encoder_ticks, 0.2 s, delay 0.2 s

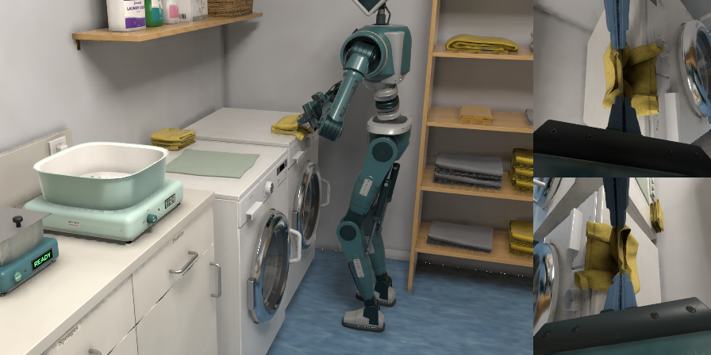R joints 44 63 -96 129 -24 -35 -2, 377 -113 69, 67 55 -50, 46 22 86, 2. L joints 16 32 -71 125 -21 -58 -28, 365 0 64, 75 -44 -50, -48 17 -86, 2. Torso joints 480. Base. Camera -423 2534 703, 33 -89 -32, -94 -35 0
2551,2759,959,3516,1780,1651,2031,2,2225,2417,1242,3470,1805,1388,1726,2,480,0,0,2048

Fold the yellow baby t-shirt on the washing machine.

2496,2748,946,3486,1652,1646,2074,2,2188,2421,1218,3435,1718,1429,1743,2,480,0,0,2048
